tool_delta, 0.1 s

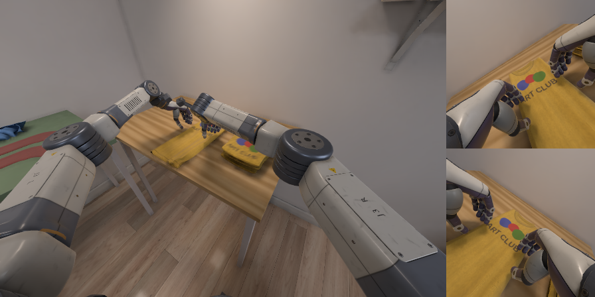R -74 395 587, -18 98 12, 36 -4 93, 38, tips 15 20 124, 21 73 125, 4 74 125, -12 74 122, -28 76 109. L -191 392 658, 18 98 -8, -62 5 -78, 38, tips 15 -21 124, 21 -73 125, 4 -73 125, -13 -73 122, -27 -76 110. Base. Head 9 40. Camera 454, 0 64 77, 100 0 0

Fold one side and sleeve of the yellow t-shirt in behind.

R501499513500500501501t500500500i500500500m500500500r500500500l500500500 L497494512498499503499t500500500i500500500m500500500r500500500l500500500 B500500500
